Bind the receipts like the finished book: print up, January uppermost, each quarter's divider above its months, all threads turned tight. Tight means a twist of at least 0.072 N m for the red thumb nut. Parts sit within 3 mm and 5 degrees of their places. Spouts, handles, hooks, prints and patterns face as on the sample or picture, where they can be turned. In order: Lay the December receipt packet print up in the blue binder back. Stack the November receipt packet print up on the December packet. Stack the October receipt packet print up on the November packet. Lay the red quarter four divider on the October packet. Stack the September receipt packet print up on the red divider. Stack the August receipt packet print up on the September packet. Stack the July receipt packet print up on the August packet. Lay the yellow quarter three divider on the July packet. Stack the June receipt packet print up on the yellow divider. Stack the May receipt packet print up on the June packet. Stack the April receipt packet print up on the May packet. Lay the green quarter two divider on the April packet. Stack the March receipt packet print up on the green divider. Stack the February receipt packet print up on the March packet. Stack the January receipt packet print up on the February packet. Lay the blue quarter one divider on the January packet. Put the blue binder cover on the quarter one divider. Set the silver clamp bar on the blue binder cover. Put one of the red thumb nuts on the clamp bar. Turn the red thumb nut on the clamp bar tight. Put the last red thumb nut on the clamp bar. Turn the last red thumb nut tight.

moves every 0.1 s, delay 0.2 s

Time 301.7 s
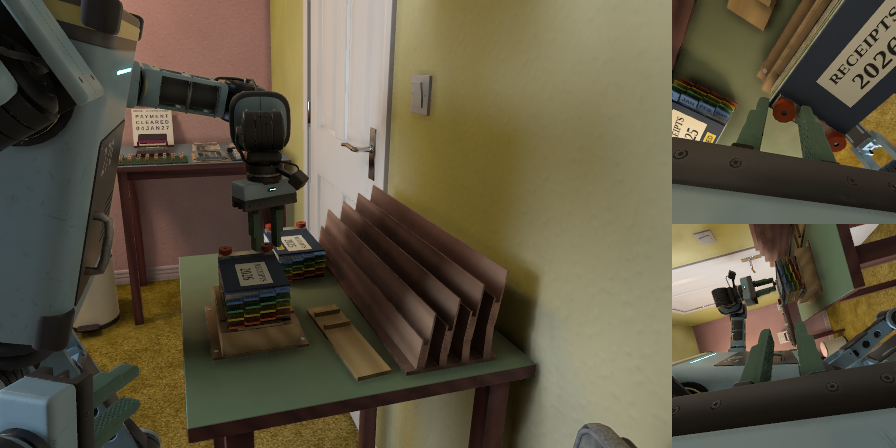C518 R451576356520517597497599484024e425492297 L470585476501600500437500423033e448526550

L500501500500447501500
L500500500500446500500
L500500500500446500500e498508500
L500500500499445500500
L500500500500446500500
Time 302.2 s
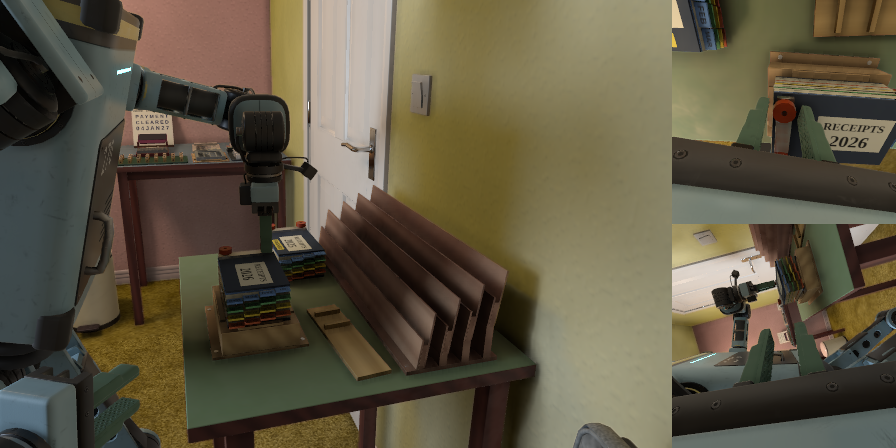C518 R451576356520517597497599484024e425492297 L470585476500600500533500405033e447531549

L500500500500447500500
L500500499500446500500
L500500499499453501500e498508498
L500500500499473500500
L500500501500492500500
